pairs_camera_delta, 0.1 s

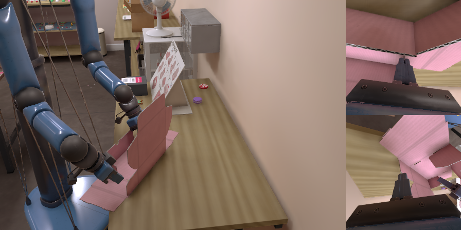R -181 211 1072, 43 52 74, -58 -46 67, 0. L -98 104 1376, 47 85 24, 42 -45 79, 2. Base. Camera 1569, -1 -87 -50

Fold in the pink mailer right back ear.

R: position x=+39 y=+23 z=-6 rotation rx=+3.1 ry=+6.0 rz=+1.5 | L: position x=+2 y=+5 z=+4 rotation rx=+0.8 ry=-0.7 rz=+1.0 grip=-2 | base forward=+0 left=+0 turn_left=+0.0
